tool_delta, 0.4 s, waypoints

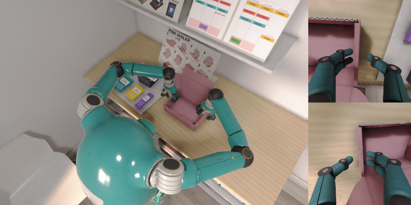R 189 1091 602, -12 99 9, -73 -15 66, 31, tips 0 -25 145, 12 23 146, -12 24 146. L 2 1131 763, 2 100 -2, -75 3 66, 31, tips 0 25 146, 12 -24 146, -12 -24 146. Base. Camera 1190, -8 84 54, 100 9 0

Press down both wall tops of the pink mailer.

R499490498499499498501t500500500i500500500m500500500 L498511462516500499500t500500500i500500500m500499499 B500500500
